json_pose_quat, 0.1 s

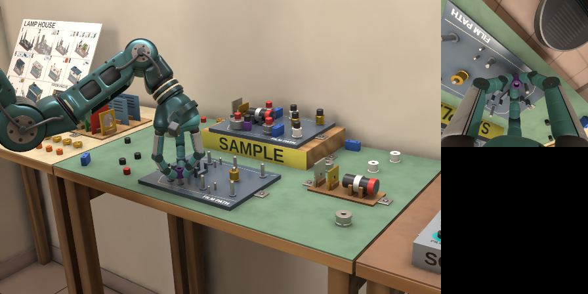R 425 -261 41, 0 0 -100, -10 99 0, 14, tips 0 -12 152, 16 9 152, -13 8 152. Base. Camera -397 -944 480, 77 54 -35, 56 -83 -6
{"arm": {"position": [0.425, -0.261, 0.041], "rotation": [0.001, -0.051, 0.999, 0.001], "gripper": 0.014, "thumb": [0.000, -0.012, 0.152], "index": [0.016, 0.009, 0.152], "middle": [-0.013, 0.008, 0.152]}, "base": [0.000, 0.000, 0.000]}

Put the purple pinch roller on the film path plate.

{"arm": {"position": [0.425, -0.261, 0.035], "gripper": 0.000, "thumb": [0.000, -0.004, 0.149], "index": [0.005, 0.003, 0.147], "middle": [-0.003, 0.002, 0.147]}}
